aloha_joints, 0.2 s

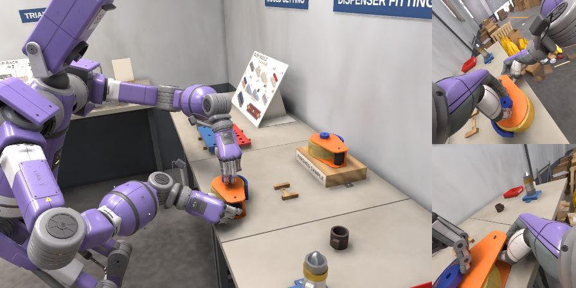R joints 76 49 -75 115 -9 -66 154, 589 -144 824, 66 52 -55, 62 -78 0, 8, tips 15 30 124, 15 62 125, 7 45 62, -10 43 56. L joints 102 19 -70 79 80 -65 -18, 570 -56 874, -1 1 -100, -31 95 1, 23, tips 16 -27 124, 24 -65 125, 6 -64 125, -10 -40 60. Torso joints 360. Camera 606 -928 1390, -6 91 -42, 100 3 -8
[1.785, 0.327, -1.220, 1.385, 1.399, -1.126, -0.308, 0.24, 0.016, -0.027, 0.124, 0.024, -0.065, 0.125, 0.006, -0.064, 0.125, -0.010, -0.040, 0.060, 1.319, 0.864, -1.301, 2.003, -0.159, -1.159, 2.690, 0.08, 0.015, 0.030, 0.124, 0.015, 0.062, 0.125, 0.007, 0.045, 0.062, -0.010, 0.043, 0.056, 0.360]

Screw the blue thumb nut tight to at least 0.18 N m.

[1.818, 0.197, -1.168, 1.075, 1.661, -1.334, -0.954, 0.08, 0.016, -0.043, 0.119, 0.023, -0.057, 0.122, 0.006, -0.057, 0.122, -0.010, -0.041, 0.058, 1.319, 0.865, -1.301, 2.003, -0.159, -1.158, 2.691, 0.00, 0.018, 0.053, 0.116, 0.019, 0.040, 0.117, 0.007, 0.045, 0.062, -0.010, 0.043, 0.056, 0.360]
